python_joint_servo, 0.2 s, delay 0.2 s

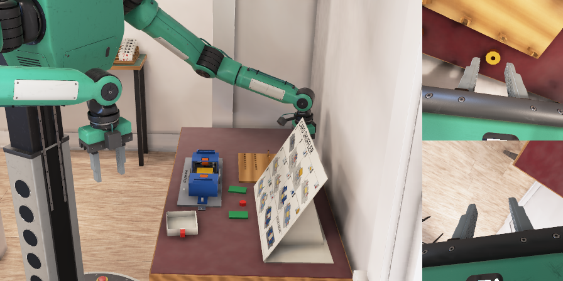R joints 88 68 -105 131 -102 77 -91, 416 -293 331, 1 1 -100, 41 91 1, 50. L joints 32 40 -27 48 47 -72 31, 606 589 57, 4 4 -100, -65 76 1, 40. Torso joints 871. Base. Camera 1129 -1153 902, -42 81 -41, 89 46 0
right.servo_j([1.543, 1.185, -1.834, 2.292, -1.776, 1.351, -1.589])
right.gripper.move(0.050)
left.servo_j([0.560, 0.706, -0.475, 0.842, 0.829, -1.258, 0.534])
left.gripper.move(0.040)
torso.move(0.871)
base.move(0.000, 0.000, 0.000)

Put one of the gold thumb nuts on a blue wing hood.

left.servo_j([0.583, 0.672, -0.481, 0.752, 0.820, -1.211, 0.495])
